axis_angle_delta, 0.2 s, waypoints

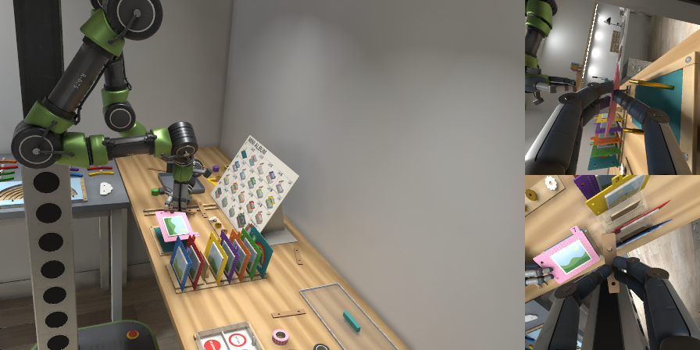R 234 -166 1007, -2 -4 -100, -36 -93 5, 2, tips 0 -10 145, 12 9 147, -12 9 147. L 251 28 881, -54 -84 0, -7 4 -100, 0, tips 0 8 145, 12 -7 147, -12 -6 146. Base. Camera -90 -1306 1629, 42 82 -39, 91 -40 12

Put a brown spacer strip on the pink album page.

right gripper: 0.0; thumb: 0.0 1.0 -0.5; index: 0.0 -1.0 -0.4; middle: 0.0 -0.9 -0.4
left position: 0.3 1.0 -0.5; rotation: -0.93 0.36 0.00 1.6; thumb: 0.0 -0.8 -0.4; index: 0.0 0.9 -0.4; middle: 0.0 0.8 -0.3
base: 0.0 0.0 0.0
